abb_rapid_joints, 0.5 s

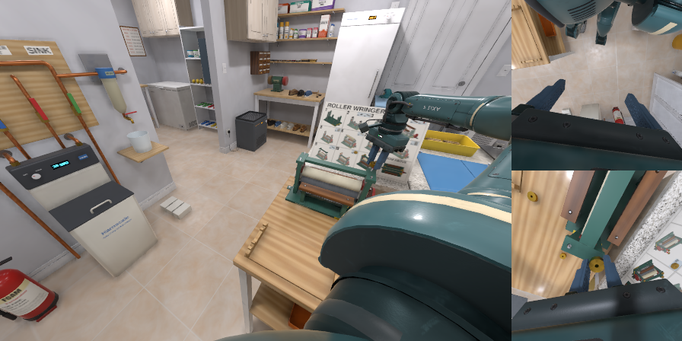R joints 37 110 -52 71 -70 83 -97, 239 -713 215, 0 0 -100, 88 -47 0, 25. L joints 153 38 -101 113 -34 98 -106, 260 124 447, 0 0 -100, 0 100 0, 110. Torso joints 416. Base. Head -39 34. Camera 98 -55 541, 64 -51 -57, -62 -78 0
T_ROB_R: MoveAbsJ [36.5,110.3,-51.9,70.5,-70.0,82.8,-97.3], vmax, fine, tool0;
T_ROB_R: g_MoveTo 25.0;
T_ROB_L: MoveAbsJ [153.3,38.1,-101.4,113.3,-33.7,97.9,-105.9], vmax, fine, tool0;
T_ROB_L: g_MoveTo 110.0;
Set_torso [415.5];
Set_base [0.0,0.0,0.0];
Set_head [-38.6,34.5];

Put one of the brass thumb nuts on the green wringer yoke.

T_ROB_R: MoveAbsJ [36.8,110.3,-53.8,71.1,-69.6,81.2,-97.2], vmax, fine, tool0;
T_ROB_R: g_MoveTo 15.2;
